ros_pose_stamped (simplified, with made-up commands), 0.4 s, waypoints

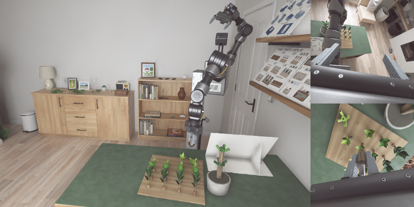R 19 -725 1068, -6 12 -99, 81 -58 -12, 21. L 30 -176 1772, -32 -74 -59, -93 13 35, 110. Base. Camera 248 -1785 1627, -39 87 -29, 91 41 1
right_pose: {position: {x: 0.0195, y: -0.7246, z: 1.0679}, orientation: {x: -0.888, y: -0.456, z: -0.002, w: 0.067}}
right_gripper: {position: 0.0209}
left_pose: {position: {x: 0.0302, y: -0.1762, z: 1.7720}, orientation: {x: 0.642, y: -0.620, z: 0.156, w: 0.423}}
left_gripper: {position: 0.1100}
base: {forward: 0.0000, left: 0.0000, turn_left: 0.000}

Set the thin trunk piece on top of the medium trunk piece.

right_pose: {position: {x: 0.1453, y: -0.7418, z: 1.1359}, orientation: {x: -0.906, y: -0.423, z: -0.003, w: 0.024}}
right_gripper: {position: 0.0001}
left_pose: {position: {x: 0.0296, y: -0.1756, z: 1.7721}, orientation: {x: 0.642, y: -0.620, z: 0.156, w: 0.424}}
